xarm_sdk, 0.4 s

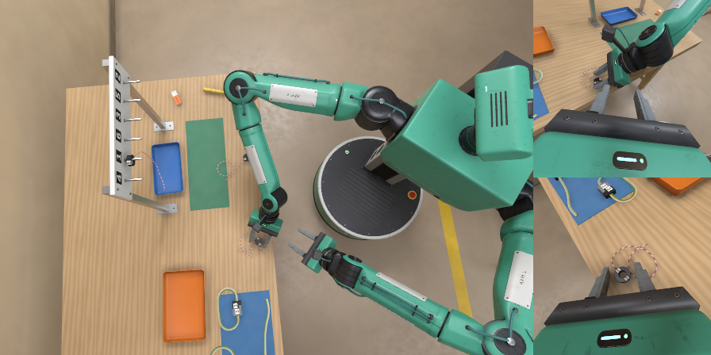R 588 -315 21, 70 17 -70, 24 -97 0, 46. L 506 -216 164, 1 -79 -61, -100 -1 0, 46. Camera 568 -289 1261, -15 -11 -98, -58 82 0
right.set_servo_cartesian([588.2, -315.2, 20.6, 179.9, -46.0, 13.8])
right.set_gripper_position(355)
left.set_servo_cartesian([505.6, -216.0, 164.5, -179.5, -52.2, -89.8])
left.set_gripper_position(355)

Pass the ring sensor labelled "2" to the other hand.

right.set_servo_cartesian([587.0, -316.2, 30.0, 179.9, -46.0, 13.9])
left.set_servo_cartesian([506.0, -215.9, 164.4, -179.6, -52.2, -89.8])
